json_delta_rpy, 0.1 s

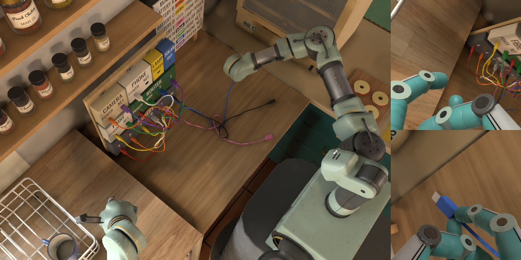R 587 -405 73, 30 -55 -78, -37 69 -62, 14, tips 0 28 100, 8 3 145, -8 2 145. L 485 338 298, 58 -27 -77, 70 -31 64, 29, tips 0 -29 102, 17 -9 146, -17 -9 146. Base. Camera 148 435 1333, 27 -36 -89, -77 -64 2

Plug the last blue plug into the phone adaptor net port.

{"right": {"position": {"x": 3.2, "y": -6.9, "z": 20.9}, "rotation": {"roll": 0.6, "pitch": 0.2, "yaw": 1.6}, "grip": 0.00}, "left": {"position": {"x": 0.1, "y": -0.3, "z": 0.1}}}
